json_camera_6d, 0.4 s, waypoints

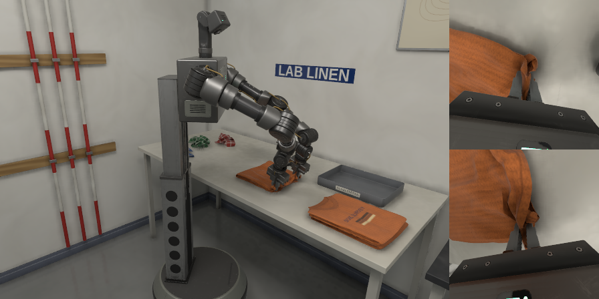R 264 201 1632, -8 78 62, 68 50 -54, 11. L 404 157 1761, -6 77 63, 68 49 -54, 10. Base. Camera 736, 1 -95 -32
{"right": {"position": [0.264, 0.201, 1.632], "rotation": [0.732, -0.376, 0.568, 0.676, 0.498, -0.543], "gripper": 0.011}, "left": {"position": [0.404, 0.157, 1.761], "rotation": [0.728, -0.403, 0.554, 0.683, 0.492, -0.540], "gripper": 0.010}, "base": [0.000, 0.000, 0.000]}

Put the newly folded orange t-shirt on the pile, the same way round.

{"right": {"position": [0.263, 0.205, 1.633], "rotation": [0.732, -0.371, 0.571, 0.676, 0.497, -0.544], "gripper": 0.007}, "left": {"position": [0.404, 0.161, 1.765], "rotation": [0.729, -0.404, 0.552, 0.682, 0.492, -0.541], "gripper": 0.005}, "base": [-0.001, 0.000, 0.000]}
